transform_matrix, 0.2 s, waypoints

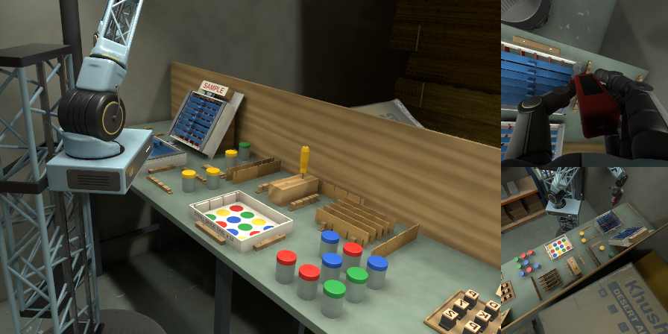R -119 622 215, -13 11 -99, -81 56 17, 36, tips 0 -25 174, 30 25 178, 0 35 179, -30 -2 173. Base. Camera 480 -1136 672, 2 93 -37, 100 0 6
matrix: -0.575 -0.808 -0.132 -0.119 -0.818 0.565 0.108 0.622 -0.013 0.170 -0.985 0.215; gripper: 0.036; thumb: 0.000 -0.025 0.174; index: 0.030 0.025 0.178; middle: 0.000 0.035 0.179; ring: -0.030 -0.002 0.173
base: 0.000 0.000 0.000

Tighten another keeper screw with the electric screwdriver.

matrix: -0.575 -0.808 -0.126 -0.119 -0.818 0.565 0.111 0.622 -0.018 0.167 -0.986 0.207; gripper: 0.021; thumb: 0.000 -0.007 0.167; index: 0.030 0.010 0.173; middle: 0.000 0.015 0.174
